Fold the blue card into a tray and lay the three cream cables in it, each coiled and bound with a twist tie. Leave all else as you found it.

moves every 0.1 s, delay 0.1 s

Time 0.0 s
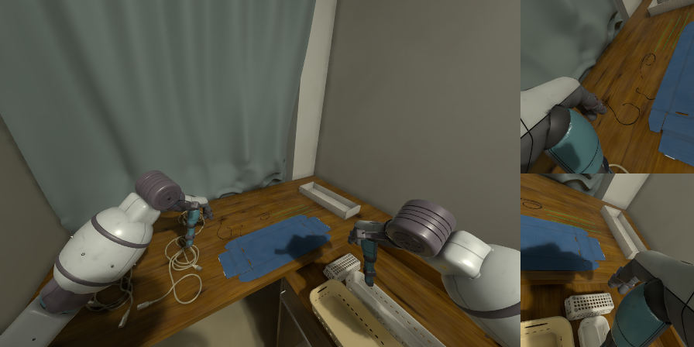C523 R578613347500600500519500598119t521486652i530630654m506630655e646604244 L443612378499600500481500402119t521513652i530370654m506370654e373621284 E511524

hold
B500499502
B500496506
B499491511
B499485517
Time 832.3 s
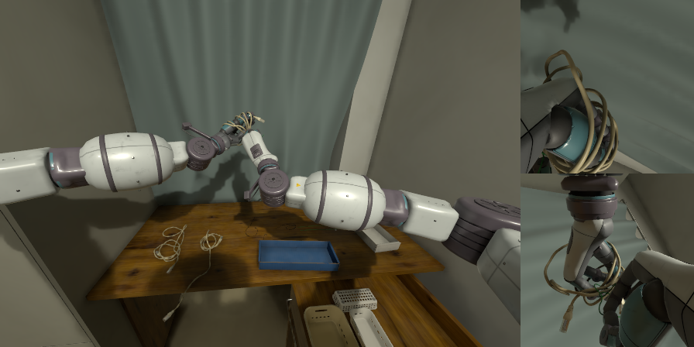C522 R499535415520498598447416509000t523550634i528564636m509556579e613561319 L488516426569436533494449414000t514451653i530442653m506436655e369532307 E500523

R495505502522523488500e466511516 L501501504497502502500
R495502502522523487500e466507514 L501498503497502502500
R495504501522522487500e468505513 L501500503497502502500
R497504502521522487500e470503511 L501500503497502503500
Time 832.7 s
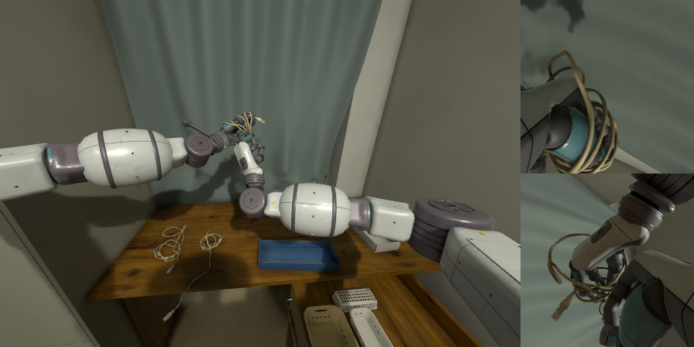C522 R498534414546463581434425503000t523550634i528564636m509556579e599565325 L488516427571439534493445417000t514451653i530442653m506436655e370530307 E500523

R497504503520522487500e471502510 L501501503497502503500
R497501503520522486500e473499509 L501498503497502502500
R497503503520522485500 L501502503497502502500
R498503503520522485500 L501501503497502502500
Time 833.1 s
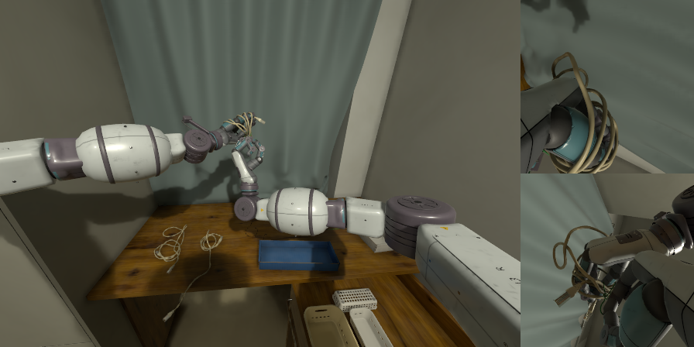C522 R497534414556433549422438505000t523550634i528564636m509556579e588565330 L489516429574443534492441419000t514451653i530442653m506436655e370528306 E500523

R499501503520521485500 L501499503497502502500
R499501503519521485500e481492505 L502499503497502502500
R499501504518522485500 L502500503497502502500
R499500504518522484500 L502499503497502502500e503490500
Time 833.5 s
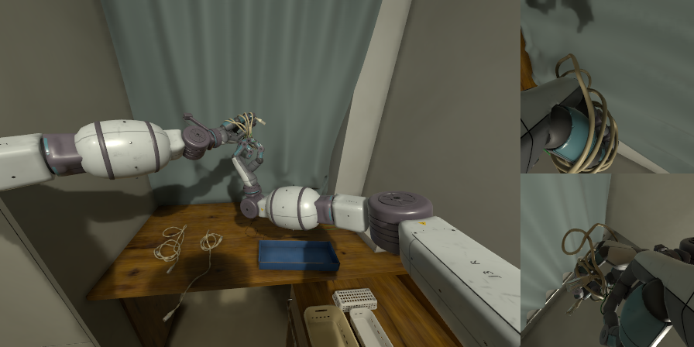C522 R496534413548413509413454516000t523550634i528564636m509556579e579564332 L489517430577446534491438422000t514451653i530442653m506436655e370526306 E500523

R500502503518521484500 L501501503497502503500
R501500503518521484500 L501500504497502503500
R501498504517521484500 L501499503497502502500
R500499502512514488500e497488501 L501500502
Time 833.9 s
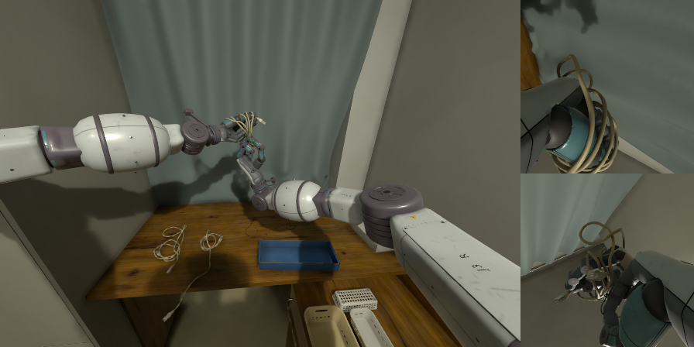C522 R495534412527406477411467531000t523550634i528564636m509556579e574560333 L490516431579449534491435425000t514451653i530442653m506436655e372523306 E500523

R500500500505506495500
hold
hold
hold
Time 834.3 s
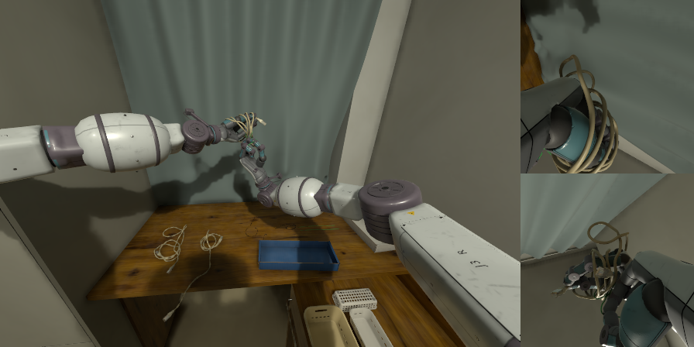C522 R495534413513407465412472539000t523550634i528564636m509556579e574558334 L490517432580451534491434426000t514451653i530442653m506436655e372523307 E500523

hold
hold
hold
hold
R500500502507508492500 L500500501499501501500
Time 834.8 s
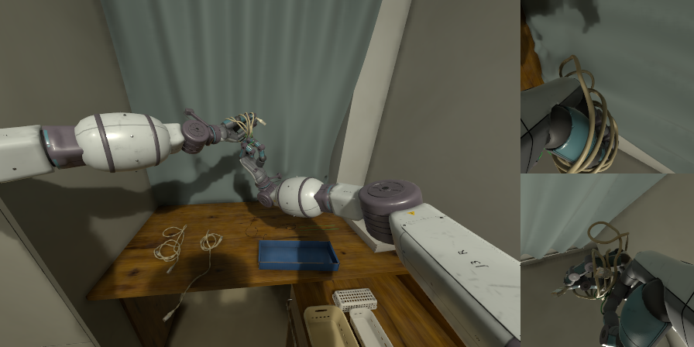C522 R495534413514407465412472539000t523550634i528564636m509556579e574558334 L490517432580451534491434426000t514451653i530442653m506436655e372523307 E500523

R500500503514517485500 L501500502498502502500
R502498504517521482500 L501499503497502502500
R503499503516521481500 L502500503497502502500
R503499503516521481500 L502500503497502502500
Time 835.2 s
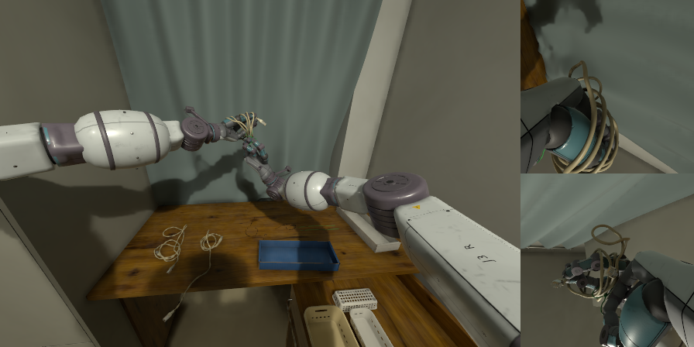C522 R493534413491414451417479552000t523550634i528564636m509556579e576553334 L490517432582453534491432428000t514451653i530442653m506436655e373522307 E500523

R502497502517521480500 L501500503497502503500
R501497502516521480500e524464492 L501500503497502503500e502500502
R502497502516521480500 L501500503497502502500
R502498501515521479500e534470486 L501502503497502502500
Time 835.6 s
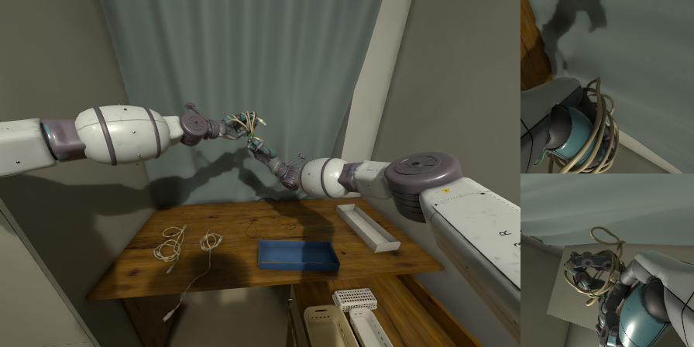C522 R492534414452434442431486571000t523550634i528564636m509556579e584541331 L491517434584457533491428431000t514451653i530442653m506436655e373521307 E500523

R501496501515520479500 L501500504497502502500
R503495501515520478500 L502499503497502502500
R502496500515520478500 L502502503497502502500
R501496500514521478500e533468477 L499500503498502502500e502498502
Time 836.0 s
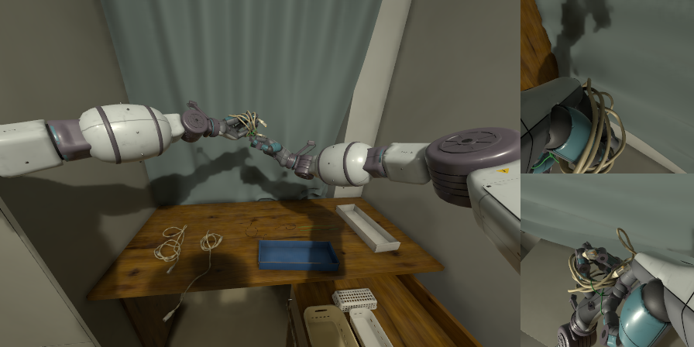C522 R491535415421465449451487586000t523550634i528564636m509556579e597528325 L492518435586461533491425434000t514451653i530442653m506436655e374522309 E500523

R500496500514520477500e534473475 L500500503498502502500
R501496500514520477500 L501500503497502502500
R501493500514520477500 L501499504497502502500
R500494499513520476500 L501500503497502503500
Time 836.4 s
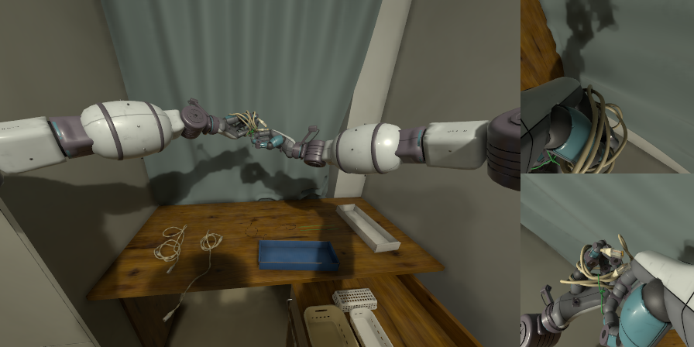C522 R491535417403506476475480595000t523550634i528564636m509556579e610516316 L492518437588465531491422438000t514451653i530442653m506436655e376522309 E500523

R499495499512520476500 L501501503497502503500
R498495499512519476500 L501500503497502502500
R498497500512519476500 L501501504498502502500
R498496500512519475500 L501501505498502502500
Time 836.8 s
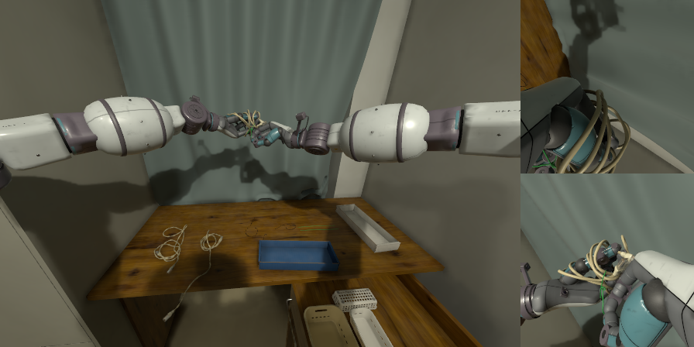C522 R491535418409540507493468595000t523550634i528564636m509556579e618509308 L493518438590469530491419442000t514451653i530442653m506436655e378521311 E500523

R499497500511519475500 L501501505497502502500
R498494501512519475500 L501499504497502502500
R496495500511519475500 L500499502497502502500e505502504
R495496499511518475500 L500500502497502502500
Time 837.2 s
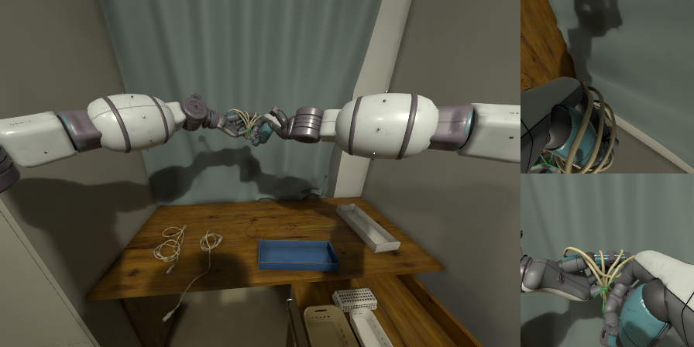C522 R491534419434565537504453588000t523550634i528564636m509556579e620514308 L493518440592473528492417445000t514451653i530442653m506436655e380521312 E500523

R495497500510518474500 L500500503497502502500e505504504
R496498502510519474500 L501500504498502502500
R496498502509519474500 L501501504498502502500
R495499502509518474500 L501500504497502502500
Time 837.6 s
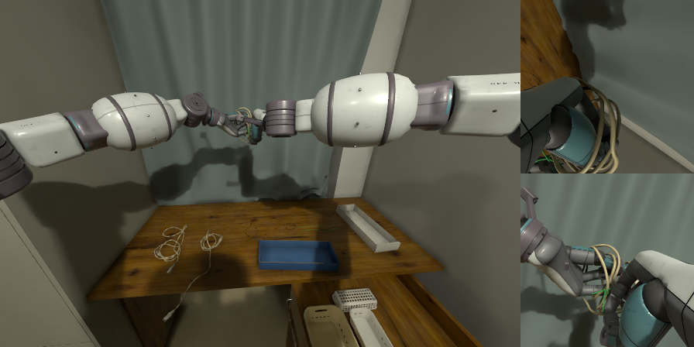C522 R492533420472575560507439579000t523550634i528564636m509556579e609502311 L494519441593476527493414449000t514451653i530442653m506436655e382522314 E500523

R495498501509518473500e444465506 L502499503497502502500
R495498501508518472500 L502499503497502502500
R494498502508518472500 L501500503497501502500
R494500502508517472500 L501500504497501502500
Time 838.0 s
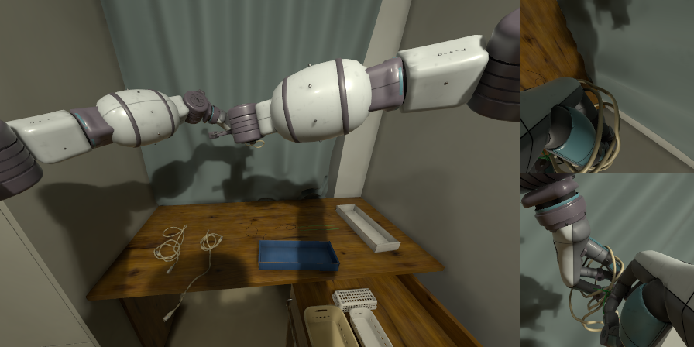C522 R493532421517569571500428570000t522550634i528564636m509556579e588488313 L494519442595480525494412453000t514451653i530442653m506436655e385522316 E500523

R494500503507517472500 L501501504497502502500
R495500504507517472500 L502500504497502502500
R495500504507517472500 L501500504497502502500
R495501503507517471500 L501500503497502502500
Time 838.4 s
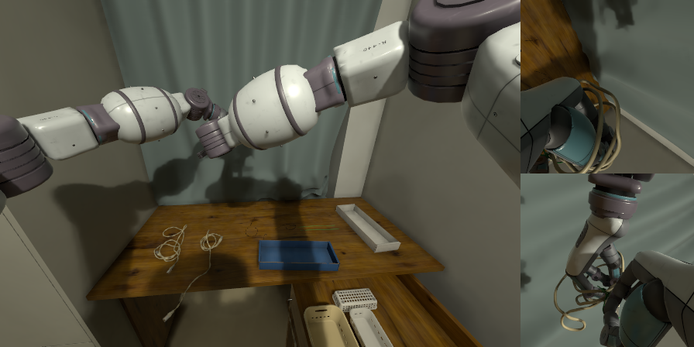C522 R493530422557547568486424564000t522550634i528564636m509556579e562482315 L495519444596484523495410457000t514451653i530442653m506436655e389521318 E500523

R495500504507516471500e445510505 L502500503498502502500
R495500504506515471500e461526514 L502499503498502502500
R497501505505514474500e475532517 L502500504497502502500
R499504503503509483500e486525513 Le506504504
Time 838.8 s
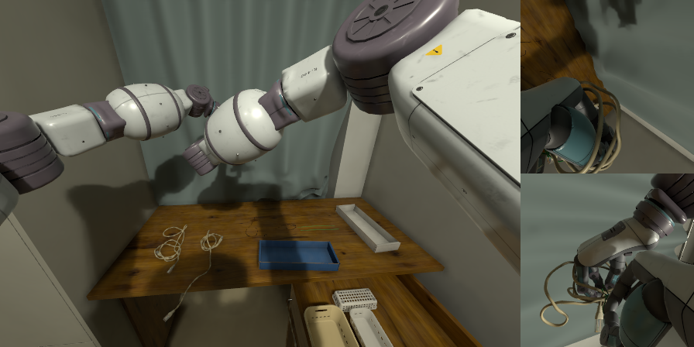C522 R492528422581516557472427562000t522550634i528564636m509556579e542486318 L495519445597487521496409459000t514451653i530442653m506436655e393520320 E500523

R500499502
hold
hold
hold
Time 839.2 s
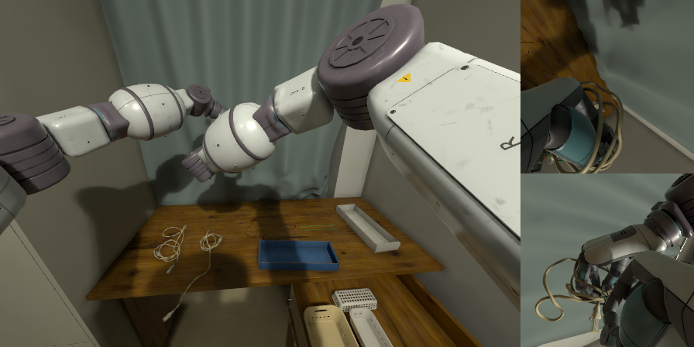C522 R492528422587502550466430562000t522550634i528564636m509556579e538492321 L496520445597488520497408461000t514451653i530442653m506436655e394521321 E500523

R499501501500500500500
L500502503
hold
hold
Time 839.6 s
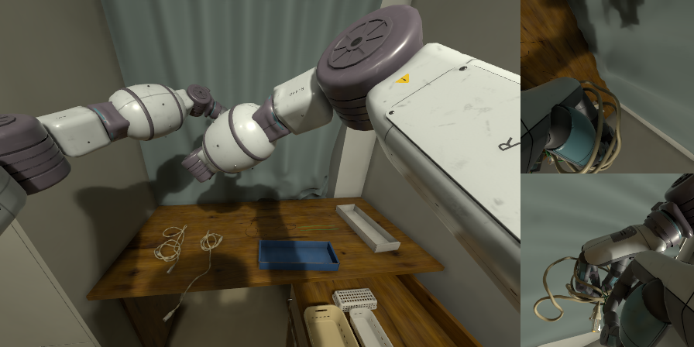C522 R492528422587502550466430562000t522550634i528564636m509556579e538492321 L496520446597488520497408461000t514451653i530442653m506436655e394521320 E500523

L500499499
hold
hold
hold
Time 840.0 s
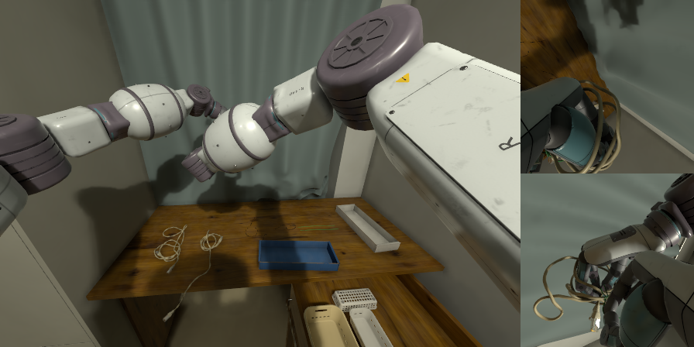C522 R492528422587502550466430562000t522550634i528564636m509556579e538492321 L496520446597488520497408461000t514451653i530442653m506436655e394521321 E500523

R502502500498495509500e521503504 L499501499501499500500
R503501498497490519500 L499500497502498499500
R506499496496487524500 L499499496503498498500
R505497496496486524500 L501497494503498498500
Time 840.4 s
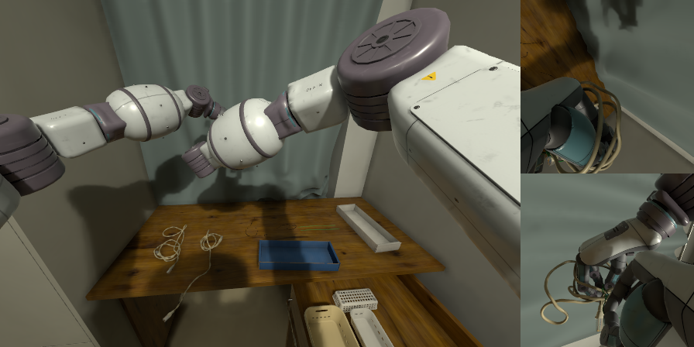C522 R492529422582514555471427562000t522550634i528564636m509556579e546493321 L495520445597488521497408460000t514451653i530442653m506436655e393521319 E500523

R505500496495486524500 L499499495503498498500
R504502497495487522500t503508496e544507501 L499500497503498498500
R502502499497492514500t502504497i501497497m500499503 L499501499
Rt502496499i500506499m500500507
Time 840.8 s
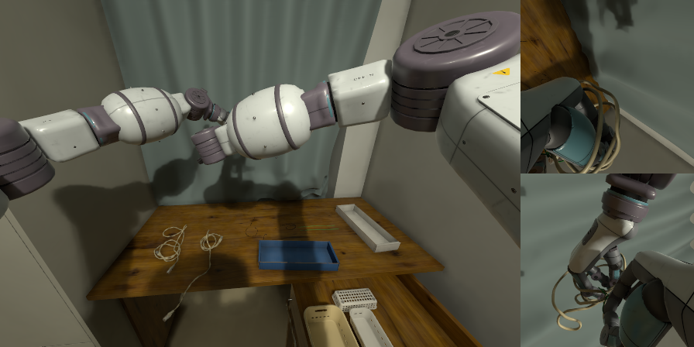C522 R492530421558544568485423562000t522550634i528564636m509556579e564493322 L495519444596483524495411455000t514451653i530442653m506436655e389522318 E500523

Rt502490501i499512500m500497511
Rt501488501i498513500m500499510
Rt500492500i498508500m500500507
Ri499503500m500501504
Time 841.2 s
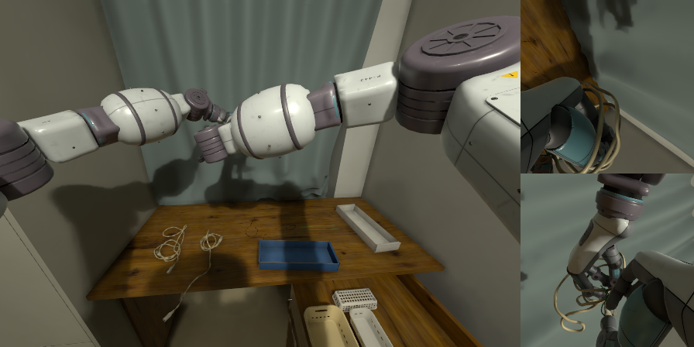C522 R492531421556546569486423562003t524541634i527576635m509553590e567494321 L495520443596483524495411455000t514451653i530442653m506436655e388522318 E500523

hold
hold
hold
hold
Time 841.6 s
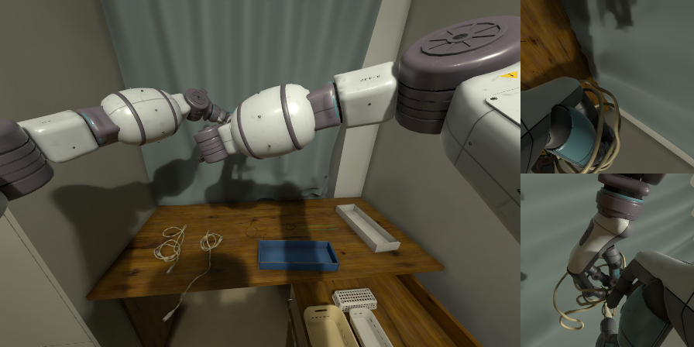C522 R492531421557546569486423562006t524539633i526577635m509554593e567494321 L495520443596483523495411455000t514451653i530442653m506436655e388522318 E500523

R500500499
hold
R501501499i500499500
R500501499
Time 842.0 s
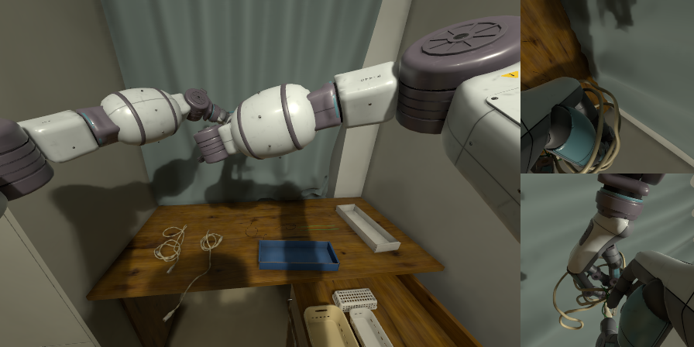C522 R493531421557545569486423562006t524539633i526577635m509554593e567494321 L495519443596483523495411455000t514451653i530442653m506436655e388523318 E500523

R498499495t500501500
R496496491
R496495487
R497497485
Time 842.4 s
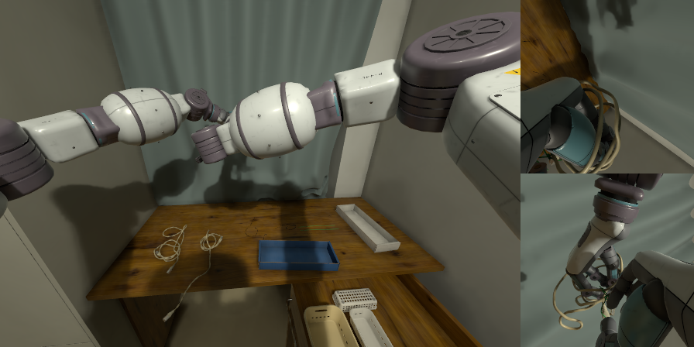C522 R492530419556546569486423562005t524540633i526577635m509554593e567493321 L495520443596483523495411455000t514451653i530442653m506436655e388522318 E500523

R500501482
R503504481
R505508478
R506509478
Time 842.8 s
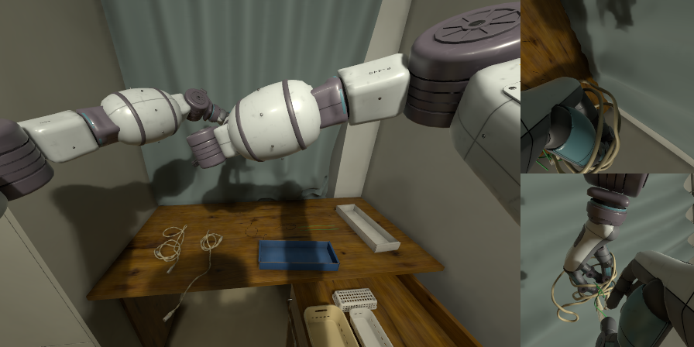C522 R492531412556545569486423562005t524540633i526577635m509554593e568491320 L495519443596483523495411455000t514451653i530442653m506436655e388523318 E500523

R504506486
R502502495
hold
hold
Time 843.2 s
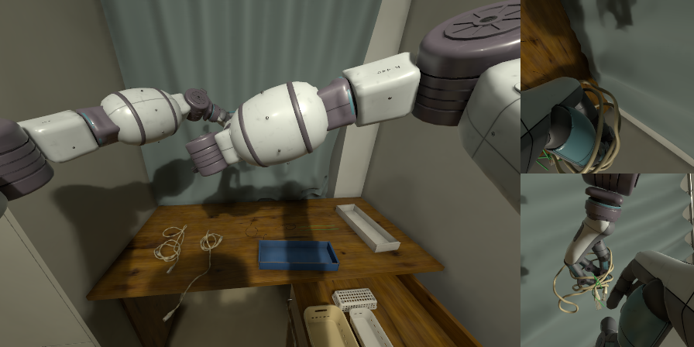C522 R493533406556545569486423562005t524540633i526577635m509554593e570490319 L495519443596483523495411455000t514451653i530442653m506436655e388523318 E500523

hold
hold
L501499499
L501498499
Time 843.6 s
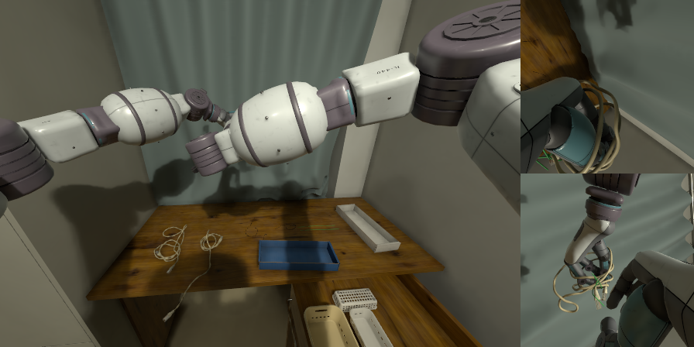C522 R493533406557546569486423562005t524540633i526577635m509554593e570490319 L495520443596483523495411455000t514451653i530442653m506436655e388523318 E500523

hold
hold
hold
R511501497488502514500t500496500i499504500e516492492 L498502497501499500500
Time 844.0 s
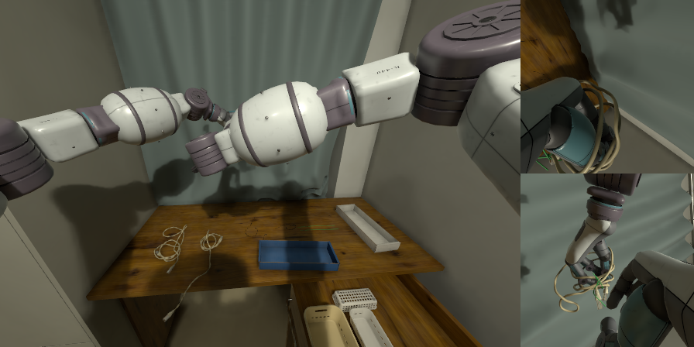C522 R493533406557546569486423562005t524540633i526577635m509554593e570490319 L495519443596483524495411455000t514451653i530442653m506436655e388522318 E500523

R522501495476504527500e537497490 L496503494
R528498492471507534500 L495502492501498501500
R529502493470508535500 L498501492501498501500
R528504496471510534500 L497504494501498501500
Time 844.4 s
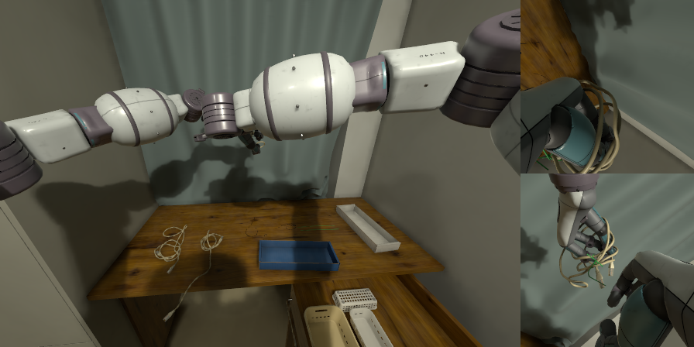C522 R501536403537582545516447583011t524536633i526580635m509554593e582491317 L493520441595483525497411454000t514451653i530442653m506436655e385522316 E500523

R526505498471512533500 L495504496501498501500t508487497i499503499m500505498
R522506499470514531500 L494503496501498501500t508490498i500501500m500504498
R521506498470516530500 L494502494
R521507497470517528500 L494502493502499501500
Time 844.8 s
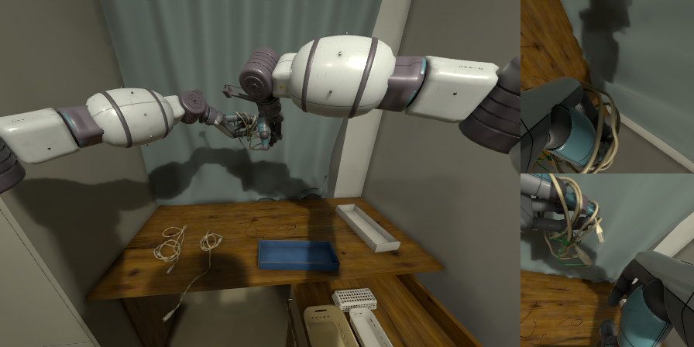C522 R508538400501600508542492590011t524536633i526581635m509554593e597501316 L491521439595484528499412453000t513451653i530442653m505436655e381520313 E500523

R520508498469518527500 L495502493502498501500
R519508499468519526500 L497502493
R516509500467520524500 L496503494501498501500
R513510500466520522500 L495503495
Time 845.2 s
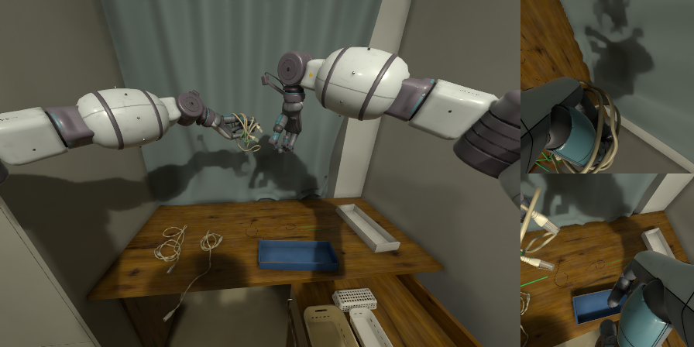C522 R516541397454583467555555563011t524536633i526581635m509554593e602513319 L489523436594484530501413451000t514451654i530442653m505436655e378520310 E500523

R510511500465520520500e498524508 L495502495501499501500
R507511499464520518500e497519507 L495503494501498501500
R505510499463520517500e496520508 L495502494502498501500
R503509499462519515500 L495501493
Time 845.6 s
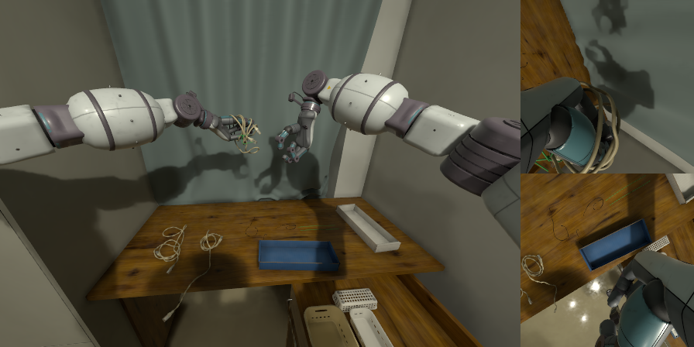C522 R518543396426549454546587517011t524536633i526581635m509554593e603523321 L488524434594485532503414449000t514451654i530442653m505436655e375518307 E500523

R501509500461518514500 L495503494501499501500
R497510500460516513500 L496504494501498501500
R495510501459515513500 L496503495501498501500
R492508500458513512500 L495502494501498501500e495491492
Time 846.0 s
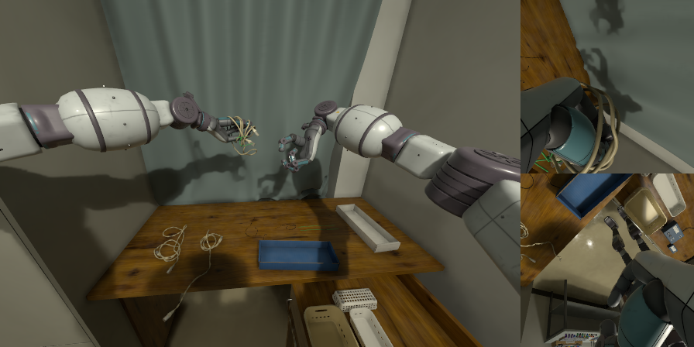C522 R517544397407501464520585450011t524536633i526581635m509554593e602536324 L485525431593485534506415447000t514451654i530442653m505436655e372516304 E500523

R490507500458511512500 L495502493501498501500e495491492
R487505500457510512500 L495501493e495492492
R486506500456508512500 L496503494501499501500e495495493
R484505502456506512500 L496502495502498501500
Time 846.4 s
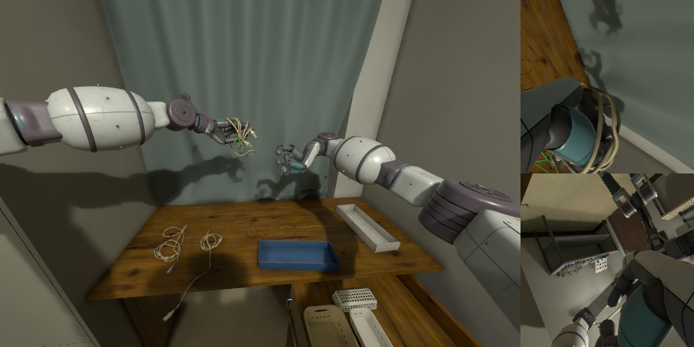C522 R513545399405470491496541409011t524536633i526581635m509554593e604553325 L483526429592486536508416446000t514451654i530442653m505436655e370513302 E500523

R482504503457504513500 L496503494
R480503503457502514500 L495503494501498500500
R478502502457500515500 L494503494501498501500
R476502502457498516500 L495501493501498501500
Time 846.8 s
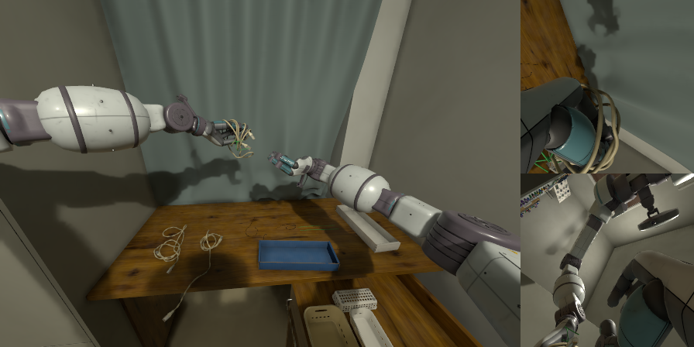C522 R508545401411457516488487402011t524536633i526581635m509554593e608570320 L481527427591486538510417445000t514451654i530442653m505436655e368511298 E500523

R476501503458496518500e500541488 L496502493501498501500
R475501504459495520500e495541489 L496503494501498501500
R476501504462495519500e491540489 L496503495501499501500
R483502502476496513500e492528492 L497501496
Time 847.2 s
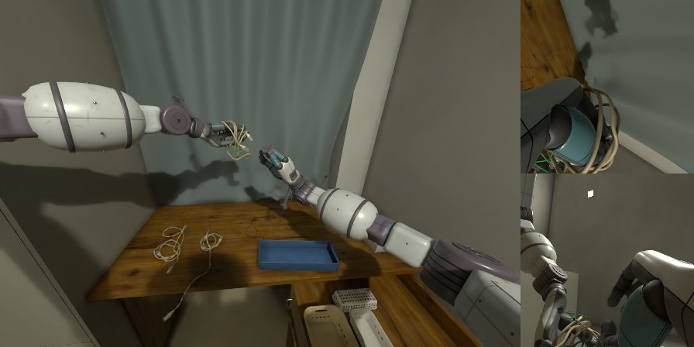C522 R499544405423453543506427432011t524536633i526581635m509554593e608587315 L479528424590486541513418444000t514451654i530442653m505436655e367506295 E500523

R491501499
R496501498499500501500
L501501501
hold
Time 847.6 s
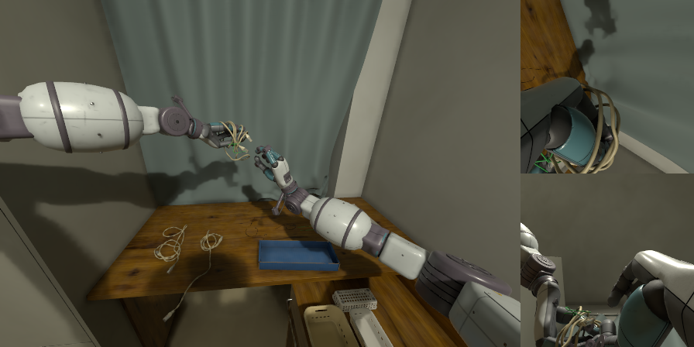C522 R496545406425454548513419443011t524536633i526581635m509554593e607594314 L479528423590486541513419443000t514451654i530442653m505436655e366506294 E500523

hold
hold
R498500499 L499499500500499500500
R498499499
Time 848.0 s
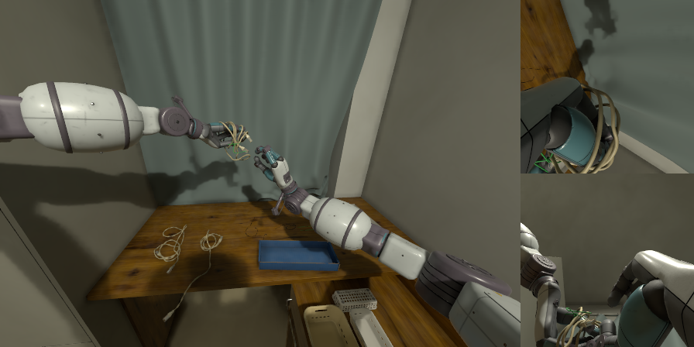C522 R496545406425454548513419443011t524536633i526581635m509554593e607594314 L479528424590486541513419443000t514451654i530442653m505436655e366506294 E500523

hold
hold
hold
hold
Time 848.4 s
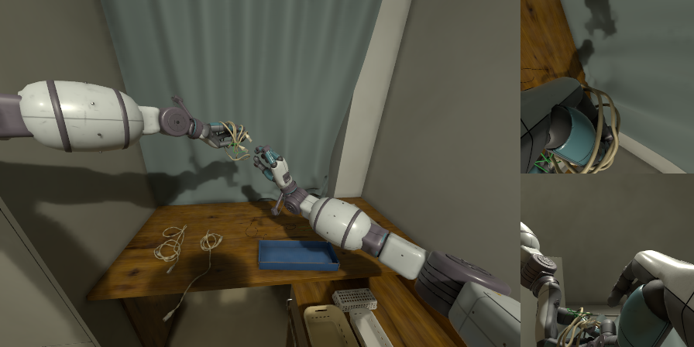C522 R495544406425454548513419443011t524536633i526581635m509554593e606594314 L479528424590486541514419444000t514451654i530442653m505436655e367505294 E500523

hold
R493500502t500497500i499503500
R486500505t500496500i499504500
R483498506t500496500
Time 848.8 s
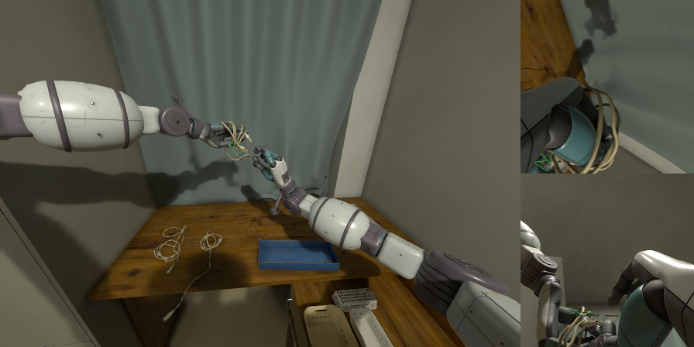C522 R493544406425454548513419443013t524535633i526582635m509554593e605594314 L479528424590487541514419444000t514451654i530442653m505436655e366505294 E500523

R486497507i500502500
R488495507
R490493506
R490493506
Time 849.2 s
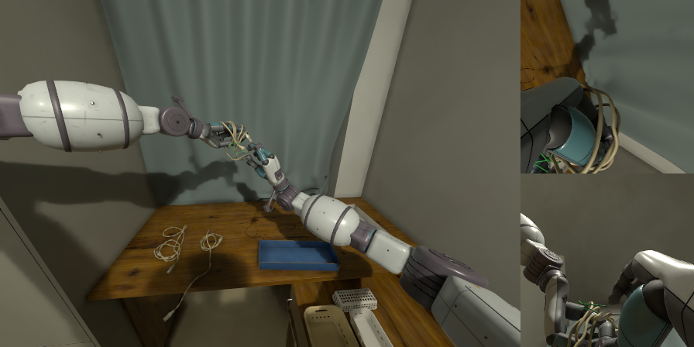C522 R488543409425454548513419443017t524532633i525585635m509554593e600594317 L479528424590486541514419444000t514451654i530442653m505436655e367505294 E500523

R490493506
R493496504
hold
hold
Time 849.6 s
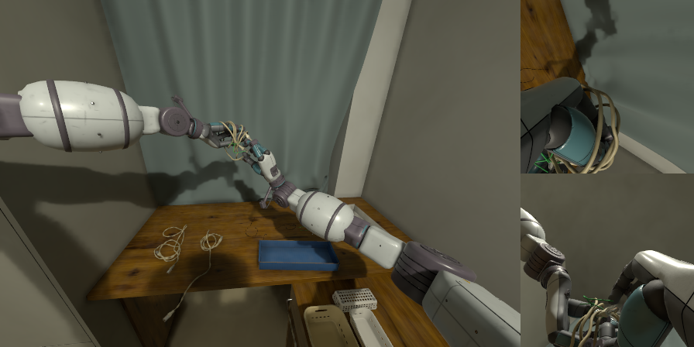C522 R484541411425454548513419443017t524532633i526585635m509554593e596592319 L479528424590486541514419444000t514451654i530442653m505436655e367504294 E500523

Rt500501500i500498500
Rt500505500i500495500
hold
Ri500495500
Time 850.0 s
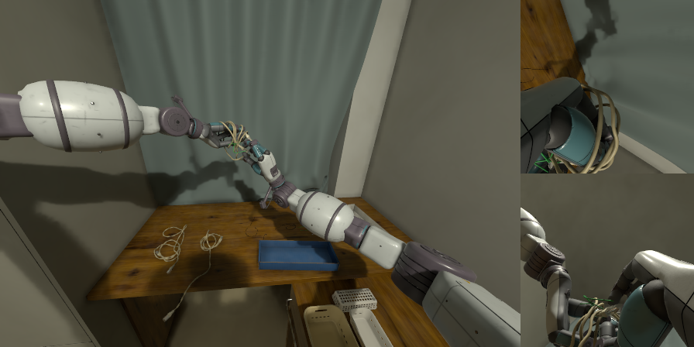C522 R484541411425454548513419443013t524534633i526582635m509554593e596593319 L479528424590486541514419444000t514451654i530442653m505436655e367505294 E500523

Ri500495500
Ri501495500
Rt500501500i501495500
Rt500502500i501495500
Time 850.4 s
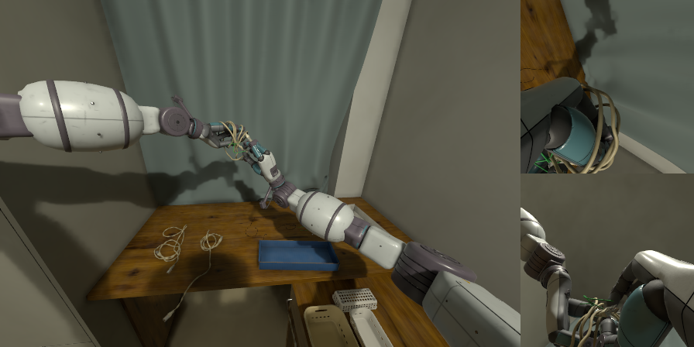C522 R484541411425454548513419443008t524537633i526577636m509554593e596593319 L479528424590486541514419444000t514451654i530442653m505436655e367505294 E500523

Rt500503500i500495500
Rt500504500i500495500
Rt500504500i500495500
Rt500501500i500498499
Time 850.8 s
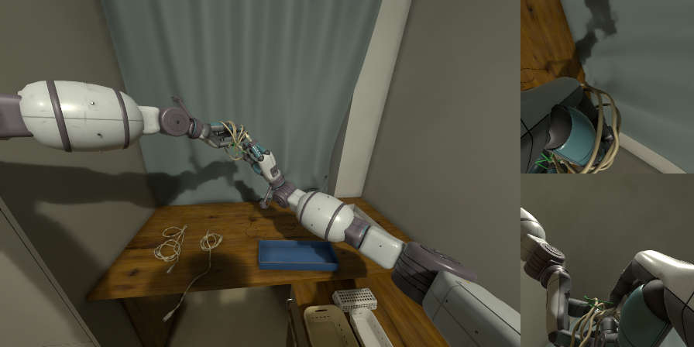C522 R484541411425454548513419443002t524540633i527571636m509554593e596593319 L479528424590486541514419444000t514451654i530442653m505436655e367505294 E500523

Rt501503498i501497497m500500497
Rt501506497i501494496m500499496
Ri501494496
Rt501507497i501493497m500500496
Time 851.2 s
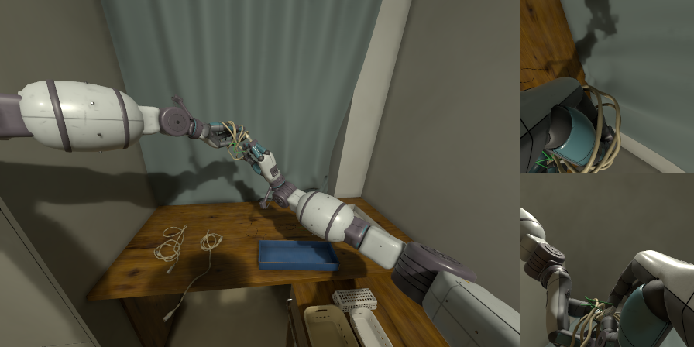C522 R485541411425454548513419443000t524541632i527569635m509554590e596593319 L479528424590486541514419444000t514451654i530442653m505436655e367505294 E500523

Rt501507498i501493497m500500496
Rm500500496
Rm500500496
Rm500500496
